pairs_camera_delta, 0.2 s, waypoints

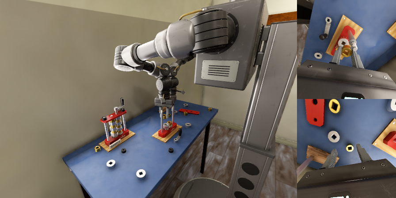R 189 69 1103, 5 93 36, 2 36 -93, 61. L 101 107 870, 4 93 36, -92 -11 38, 30. Base. Camera 553, -5 -93 -37

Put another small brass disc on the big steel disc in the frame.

R: position x=+29 y=+3 z=+38 rotation rx=+0.2 ry=+3.3 rz=+1.3 | L: position x=+10 y=+14 z=-1 rotation rx=+0.0 ry=-0.2 rz=-0.8 grip=-10 | base forward=+0 left=+0 turn_left=+0.0
